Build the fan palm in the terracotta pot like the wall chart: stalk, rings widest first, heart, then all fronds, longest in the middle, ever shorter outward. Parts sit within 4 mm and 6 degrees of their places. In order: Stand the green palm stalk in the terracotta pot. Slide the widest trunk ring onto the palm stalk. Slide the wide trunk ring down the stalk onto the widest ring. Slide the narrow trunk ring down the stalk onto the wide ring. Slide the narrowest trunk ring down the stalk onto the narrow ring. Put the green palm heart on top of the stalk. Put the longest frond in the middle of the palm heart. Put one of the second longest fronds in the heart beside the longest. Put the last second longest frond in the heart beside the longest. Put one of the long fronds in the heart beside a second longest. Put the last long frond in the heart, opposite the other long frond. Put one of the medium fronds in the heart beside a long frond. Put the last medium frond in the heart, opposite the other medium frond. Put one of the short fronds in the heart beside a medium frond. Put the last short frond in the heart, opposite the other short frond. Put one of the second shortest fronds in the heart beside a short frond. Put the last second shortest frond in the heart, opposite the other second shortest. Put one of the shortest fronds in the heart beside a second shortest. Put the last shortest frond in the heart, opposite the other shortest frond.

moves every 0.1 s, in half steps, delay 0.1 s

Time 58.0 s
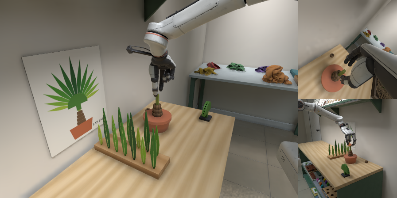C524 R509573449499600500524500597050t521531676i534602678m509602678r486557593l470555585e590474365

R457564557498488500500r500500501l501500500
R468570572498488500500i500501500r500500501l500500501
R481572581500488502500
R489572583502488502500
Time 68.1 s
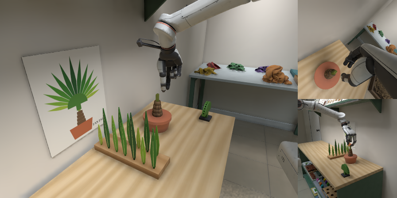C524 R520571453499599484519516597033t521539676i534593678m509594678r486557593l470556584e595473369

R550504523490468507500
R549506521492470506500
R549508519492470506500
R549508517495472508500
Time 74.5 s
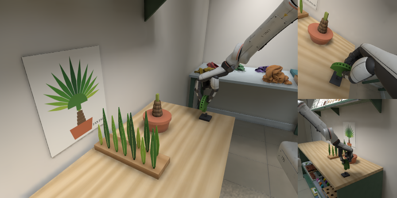C524 R577596470499600499419499559013t522549676i533583678m509584678r486559580l469559573e626467377

R414436477498496500500t501519494r499502499
R412438475498496500500
R410438476498496502500
R410438474498496502500
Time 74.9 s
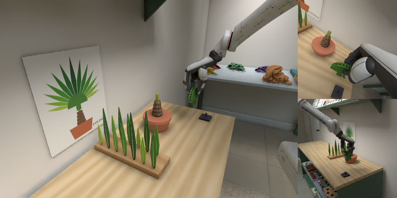C524 R557581464500600497417502556013t522549677i533583678m509584678r485561580l469560573e622464370

R410440472500496502500
R412440471
R412444471500498502500
R410442470500498502500
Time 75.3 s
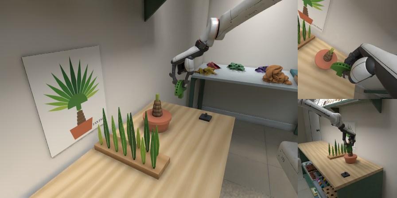C524 R540570459500600497416502554013t522549677i533583678m509584678r485561579l469560573e618463366

R410446468502498502500
R412450467504500502500
R418460471
R430470474502500500500
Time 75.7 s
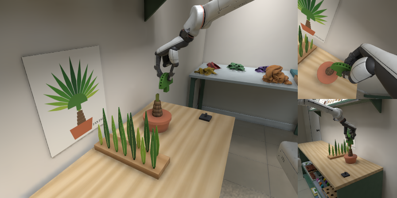C524 R520558452500600498416501554013t522549677i533583678m509584678r485561579l469560573e614464364

R455490483502500500500
R479510491
R496514498
hold
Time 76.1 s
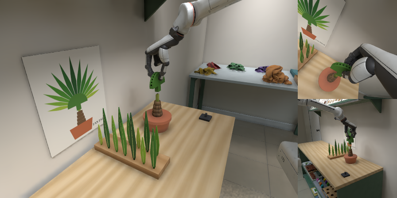C524 R509556448501600499416501554013t522549677i533583678m509584678r485561579l469560573e609465364

hold
hold
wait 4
R504496500
hold
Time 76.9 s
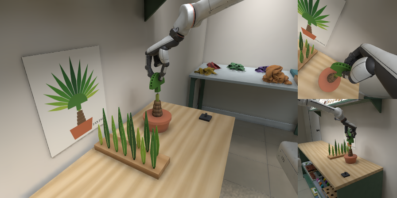C524 R509557449500600499416501554013t522549677i533583678m509584678r485561579l469560573e609465364

hold
hold
R502502496504498504500
R504506494506498506500
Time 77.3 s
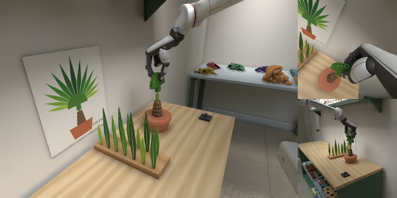C524 R510557449500600500416500554013t522549677i533583678m509584678r485561579l469560573e609465364

R505506492506498506500
R506504494504498506500
hold
R504500500
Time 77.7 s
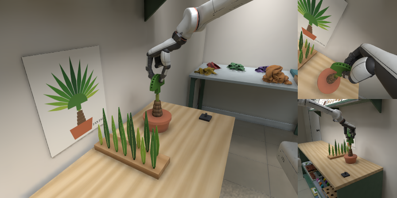C524 R510559448496600504415494552013t522549677i533583678m509584678r485561579l469560573e611464362

hold
R502498498
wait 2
R500496498500498500500
hold
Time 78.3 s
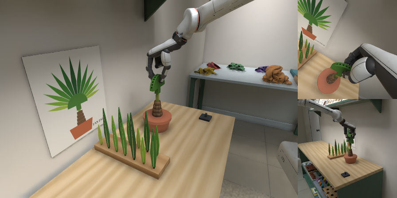C524 R510559448496600504415494552013t522549677i533583678m509584678r485561579l469560573e611464362

hold
R502498498
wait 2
R502498498
R504500498
R504502500
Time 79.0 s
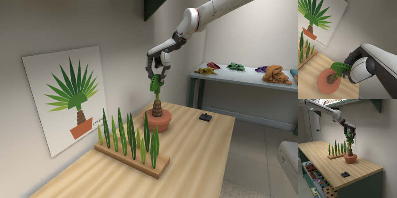C524 R510559448496600504414495552013t522549677i533583678m509584678r485561579l469560573e611464363

R502504500
R502506498
R502508498
R502508500
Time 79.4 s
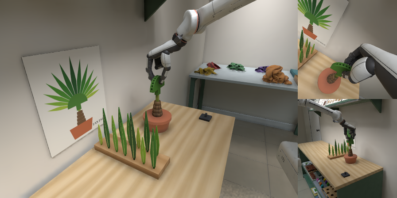C524 R510561448496600504414495552013t522549677i533583678m509584678r485561579l469560573e611464363

R502506500
R502506500
R502508498
R504508498
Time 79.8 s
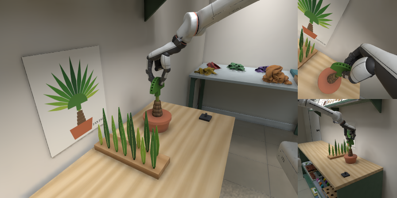C524 R510563448496600504414495552013t522549677i533583678m509584678r485561579l469560573e611464363

R504508498t500518495m499489495
R502508500498498502500
R502508500
R502506500
